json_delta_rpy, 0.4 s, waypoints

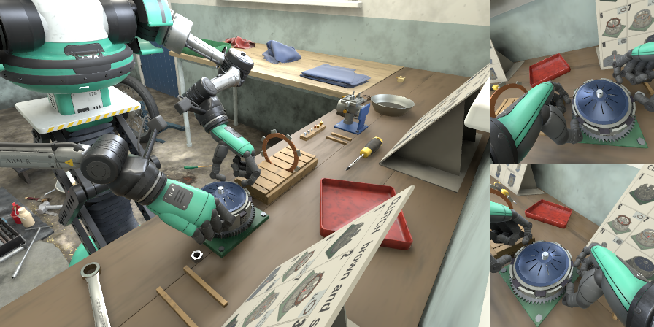R 544 14 46, -11 34 -93, 93 37 3, 22, tips 15 21 106, 17 73 107, 6 43 74, -10 40 66, -22 39 60. L 498 131 48, 18 -32 -93, -92 -38 -4, 22, tips 16 -21 106, 17 -73 107, 6 -44 74, -10 -40 66, -22 -39 60. Base. Camera 858 -232 436, -56 63 -54, 75 67 0

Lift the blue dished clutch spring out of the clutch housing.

{"right": {"position": {"x": -2.4, "y": 6.4, "z": -2.1}, "rotation": {"roll": 0.3, "pitch": -0.1, "yaw": -0.1}, "thumb": {"thumb_x": 1.1, "thumb_y": 0.6, "thumb_z": -0.3}, "index": {"index_x": -0.4, "index_y": 0.1, "index_z": 0.0}, "middle": {"middle_x": 0.0, "middle_y": 0.7, "middle_z": -0.5}, "ring": {"ring_x": 0.0, "ring_y": 0.0, "ring_z": 0.1}, "little": {"little_x": 0.3, "little_y": -0.5, "little_z": -0.5}}, "left": {"position": {"x": 2.4, "y": -4.2, "z": -3.8}, "rotation": {"roll": 0.2, "pitch": 0.0, "yaw": 0.2}, "thumb": {"thumb_x": 0.8, "thumb_y": 0.4, "thumb_z": 0.7}, "index": {"index_x": 0.0, "index_y": -0.1, "index_z": 0.0}, "middle": {"middle_x": 0.0, "middle_y": -0.2, "middle_z": 0.6}, "ring": {"ring_x": -0.1, "ring_y": 0.6, "ring_z": -0.1}, "little": {"little_x": 0.4, "little_y": 0.0, "little_z": 0.4}}, "base": {"forward": -0.1, "left": -0.1, "turn_left": 0.0}}
